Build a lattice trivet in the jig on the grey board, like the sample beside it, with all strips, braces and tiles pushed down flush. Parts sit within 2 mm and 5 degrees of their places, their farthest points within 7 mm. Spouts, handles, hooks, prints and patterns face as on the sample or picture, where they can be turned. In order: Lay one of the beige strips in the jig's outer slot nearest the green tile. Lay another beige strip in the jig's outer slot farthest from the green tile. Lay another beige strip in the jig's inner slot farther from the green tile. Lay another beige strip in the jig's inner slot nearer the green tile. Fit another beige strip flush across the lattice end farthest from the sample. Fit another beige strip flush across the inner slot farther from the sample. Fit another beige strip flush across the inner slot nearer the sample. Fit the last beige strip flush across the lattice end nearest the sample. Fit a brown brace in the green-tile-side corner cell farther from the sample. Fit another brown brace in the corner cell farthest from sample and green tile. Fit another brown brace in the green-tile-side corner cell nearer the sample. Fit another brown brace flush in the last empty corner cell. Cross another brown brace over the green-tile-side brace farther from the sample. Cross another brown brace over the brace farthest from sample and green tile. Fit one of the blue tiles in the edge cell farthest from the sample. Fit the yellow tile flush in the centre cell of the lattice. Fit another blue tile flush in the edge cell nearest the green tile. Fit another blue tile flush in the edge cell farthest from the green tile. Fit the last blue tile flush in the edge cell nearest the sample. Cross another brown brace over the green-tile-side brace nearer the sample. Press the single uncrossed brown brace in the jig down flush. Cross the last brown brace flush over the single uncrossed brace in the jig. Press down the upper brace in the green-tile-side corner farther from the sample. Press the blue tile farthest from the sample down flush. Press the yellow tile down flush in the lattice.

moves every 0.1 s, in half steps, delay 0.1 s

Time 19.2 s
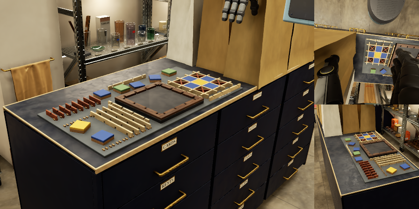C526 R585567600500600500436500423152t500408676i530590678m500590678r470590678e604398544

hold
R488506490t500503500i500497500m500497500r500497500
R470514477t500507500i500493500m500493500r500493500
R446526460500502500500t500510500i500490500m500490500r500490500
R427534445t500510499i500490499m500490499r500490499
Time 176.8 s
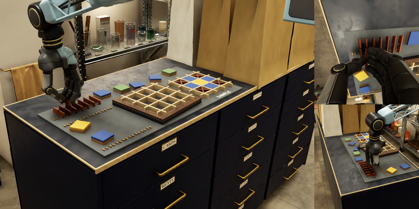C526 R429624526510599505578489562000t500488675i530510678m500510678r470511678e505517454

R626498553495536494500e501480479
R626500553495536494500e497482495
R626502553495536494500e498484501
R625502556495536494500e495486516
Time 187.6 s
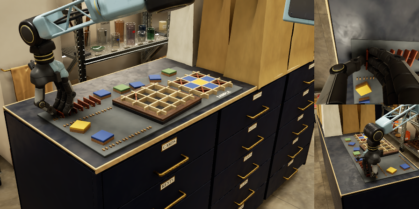C526 R418636525508599509568488572007t500484676i530514678m500514678r470514678e507526466

Rm500499500r500499500
Rt500504500i500496500m500496500r500495500
Rt500505500i500495500m500495500r500494500
Rt500505500i500495500m500494500r500494500
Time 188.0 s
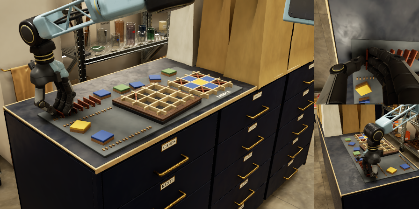C526 R418636525508599509568488573004t500485676i530513678m500512678r470512679e507526466

Rt500501499i500499499m500499499r500498499
R500502500t500509495i500495497m500495497r500494497
R500502500t500517491i500492496m500491496r500491495
Rt500522489i500489495m500489495r500488494
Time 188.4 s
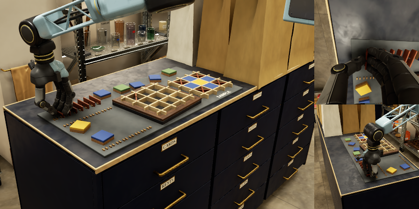C526 R418636525509599509568488573001t500487676i530511678m500511678r470510678e507526466

hold
Rt500520490m500489495
hold
R500488500
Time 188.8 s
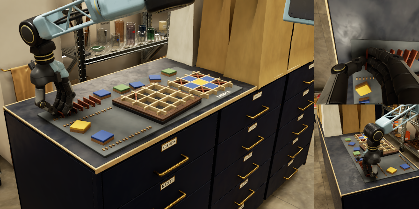C526 R418636525508599509568488573000t500488675i530511678m500511678r470510678e507526466

R500470500
R516452501500504500500e494470458
R540442504499510498500e498460434
R571450507499516498500e498458420
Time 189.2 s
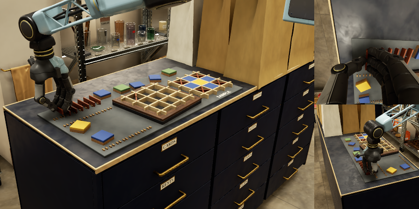C526 R420630525509599509569488571000t500488675i530511678m500510678r470510678e506521458

R597472509496522497500e503464422
R615490511495526496500e506472432
R624496513497528495500e508478440
R630498513496530493500e507480452
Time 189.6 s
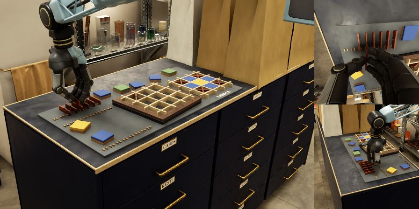C526 R437624526510599505578489562000t500488675i530511678m500510678r470510678e506515446

R632500513496532493500e508482458
R632500513495532496500e507482465
R635502514495530496500e506482472
R634500513495530496500e502484486
